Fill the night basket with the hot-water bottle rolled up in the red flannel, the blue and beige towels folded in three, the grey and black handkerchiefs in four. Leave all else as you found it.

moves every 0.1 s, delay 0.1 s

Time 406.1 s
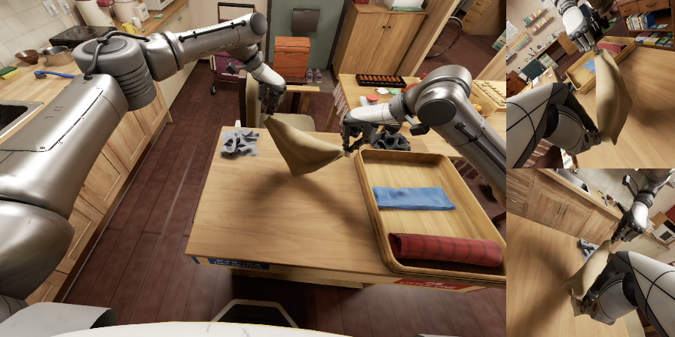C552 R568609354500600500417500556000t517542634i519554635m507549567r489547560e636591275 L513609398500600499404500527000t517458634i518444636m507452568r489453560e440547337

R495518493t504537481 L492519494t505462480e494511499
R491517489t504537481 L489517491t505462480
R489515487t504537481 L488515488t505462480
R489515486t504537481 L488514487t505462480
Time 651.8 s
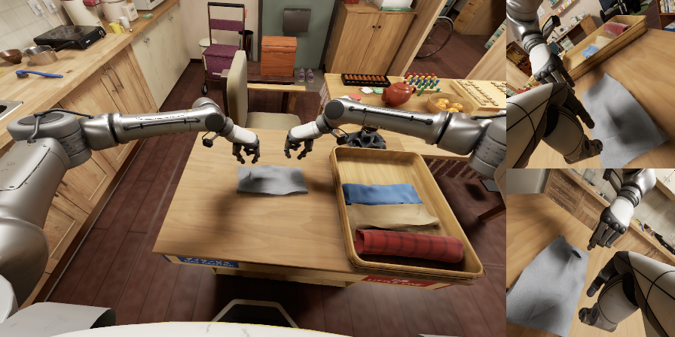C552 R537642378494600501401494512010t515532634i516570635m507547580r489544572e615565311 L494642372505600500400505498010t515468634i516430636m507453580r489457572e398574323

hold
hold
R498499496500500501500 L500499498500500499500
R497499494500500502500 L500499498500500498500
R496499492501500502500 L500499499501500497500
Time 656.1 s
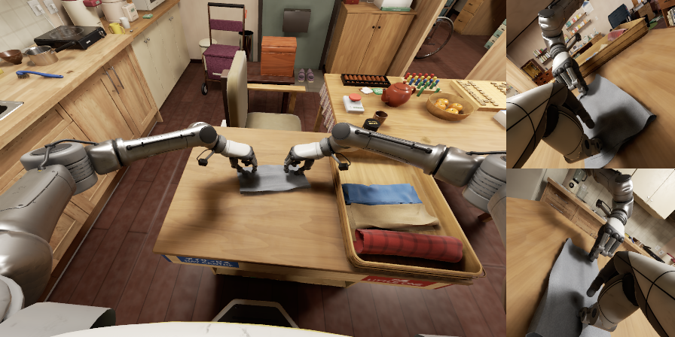C552 R536656371476597503404476512010t516533634i516570635m507547580r489544572e619581303 L494656371524597501403524499009t516467634i516430636m507453580r489457572e396588316

R505500505 L496501499
R504499505t499496501e496500504 L496501499t499508501
R504499505e496499504 L496501499
R503500504 L496501499
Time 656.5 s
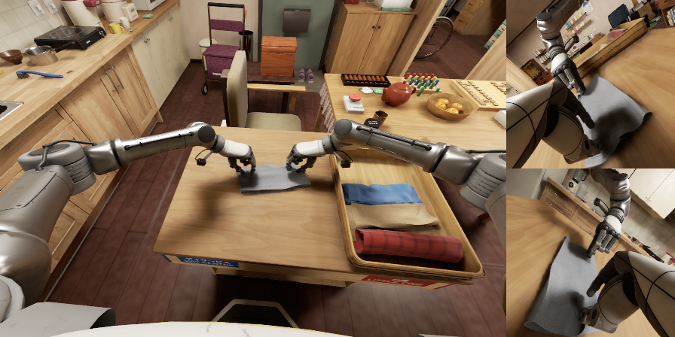C552 R539655374476597503404476512010t516532634i516570635m507547580r489544572e618581304 L492656371524597501403524499010t516468634i516430636m507453580r489457572e395588316

R502500503t499496501
R502500502 L498501499
R501500500501500500500 Lt498508502
hold
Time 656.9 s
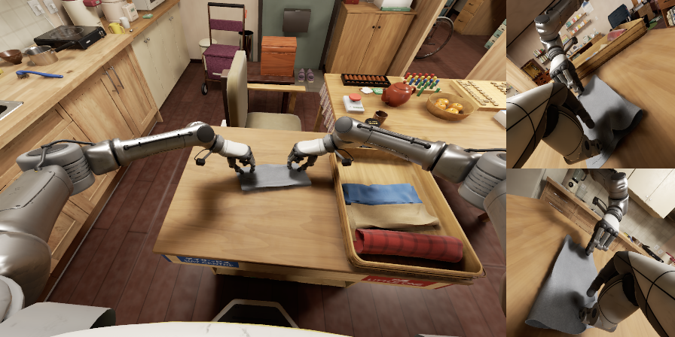C552 R539656375476597503404476512010t516533634i516570635m507547580r489544572e618581304 L492656371524597501403524499010t516468634i516430636m507453580r489457572e394588316

Rt499494501
hold
hold
R501497500 L498498499
R503495502 L497495499t498509501
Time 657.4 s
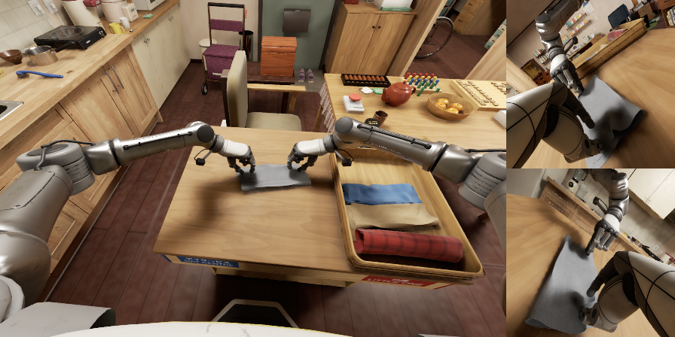C552 R540655375476597503404476512012t515531634i516570635m507547580r489544572e618581304 L492655371524597501403524499012t515470635i516430636m507453580r489457572e394588316

R503492502t499496501 L498491500
R502488502t500499500 L499487500t500502500e500491504
R500484502499500498500t501503499 L501483500500500502500t501495499
R497483503499500496500t501504499 L502481501500500504500t501493499
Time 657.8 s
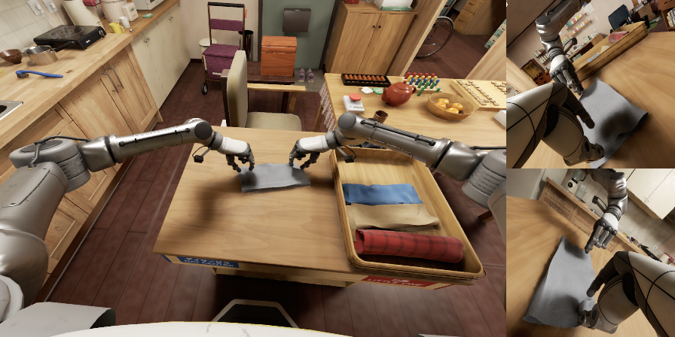C552 R541651376477597503403477512014t515528635i516570635m507547580r489544572e619578304 L491651371523597500403523498017t514475635i516430636m507453580r489457572e393584317

R495483503499500493500 L503483503500500506500t501494499
R493484503499500491500t500502500 L505485504500500508500
R492487502499500491500 L506487504500500509500
R493489501499500492500 L505490503500500508500
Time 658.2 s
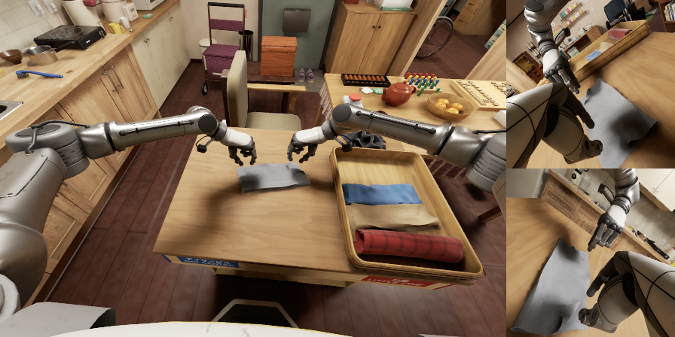C552 R539645378488599501401488512011t515531634i516570635m507547580r489544572e617570308 L493645373512599500401512499011t515469634i516430636m507453580r489457572e396577321

R494492500500500494500e492487509 L504492502500500506500
R495494500500500496500e493490507 L502495501500500505500
hold
R499498499500500499500 L501499499
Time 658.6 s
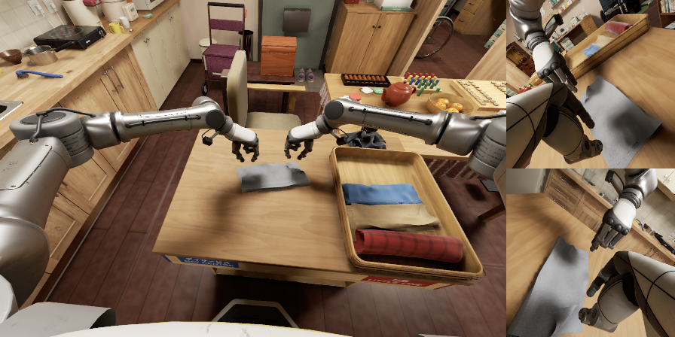C552 R537643378495600501401495512011t515532634i516570635m507547580r489544572e614565311 L494643374505600500400505498011t515469634i516430636m507453580r489457572e399573324

hold
hold
R500499496500500501500
R501499493500499503500
